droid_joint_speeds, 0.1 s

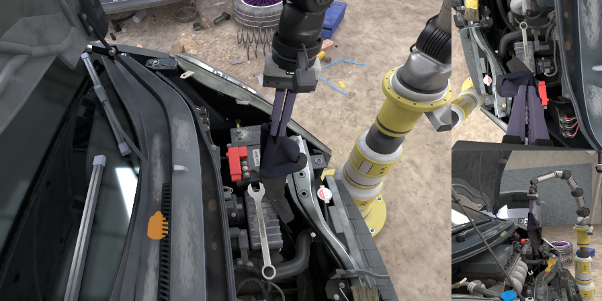R joints -26 19 9 78 5 63 125, 448 234 1058, 14 15 -98, 97 -21 11, 3. Camera 528 547 1458, 5 -57 -82, -99 8 -11

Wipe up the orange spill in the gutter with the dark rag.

[0.10, 0.18, 0.00, -0.21, 0.15, -0.36, 0.42, 0.93]
